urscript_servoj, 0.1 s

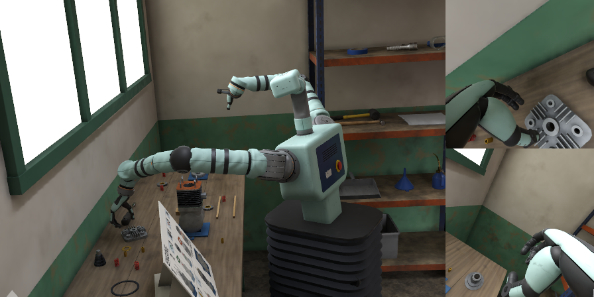R joints 129 72 -101 95 -152 111 -106, 601 -325 370, 40 -11 -91, 43 -85 30, 21, tips 14 16 91, 13 63 92, 6 36 62. L joints 99 64 -111 60 -101 73 -128, 619 432 75, -17 -26 -95, -53 -79 31, 46, tips 13 -10 105, 18 -69 105, 4 -69 105. Torso joints 229. Base. Camera -754 1749 886, 54 -79 -28, -84 -54 -7
servoj([2.2521, 1.2508, -1.7615, 1.6587, -2.6489, 1.9408, -1.8510]) # right
rq_move(189) # right
set_thumb([0.014, 0.016, 0.091]) # right
set_index([0.013, 0.063, 0.092]) # right
set_middle([0.006, 0.036, 0.062]) # right
servoj([1.7232, 1.1200, -1.9330, 1.0448, -1.7660, 1.2810, -2.2376]) # left
rq_move(109) # left
set_thumb([0.013, -0.010, 0.105]) # left
set_index([0.018, -0.069, 0.105]) # left
set_middle([0.004, -0.069, 0.105]) # left
set_torso([0.229])
set_base([0.000, 0.000, 0.0000])

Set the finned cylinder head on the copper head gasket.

servoj([2.2514, 1.2501, -1.7614, 1.6574, -2.6486, 1.9403, -1.8511]) # right
rq_move(191) # right
set_middle([0.006, 0.037, 0.062]) # right
servoj([1.6912, 1.0872, -1.9234, 1.0019, -1.7569, 1.2626, -2.2393]) # left
set_index([0.018, -0.068, 0.105]) # left
set_middle([0.004, -0.068, 0.105]) # left
set_base([0.000, 0.000, 0.0001])
